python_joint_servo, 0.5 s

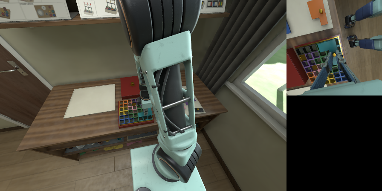R joints -36 20 -31 139 25 25 74, 344 42 121, 1 0 -100, -100 -1 -1, 14. Torso joints 382. Base. Camera -4 121 734, 63 -12 -77, -18 -98 0
arm.servo_j([-0.626, 0.356, -0.532, 2.420, 0.430, 0.434, 1.294])
arm.gripper.move(0.014)
torso.move(0.382)
base.move(0.000, 0.000, 0.000)

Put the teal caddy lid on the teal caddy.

arm.servo_j([-0.626, 0.357, -0.533, 2.419, 0.431, 0.438, 1.297])
arm.gripper.move(0.000)
base.move(-0.006, 0.000, 0.000)
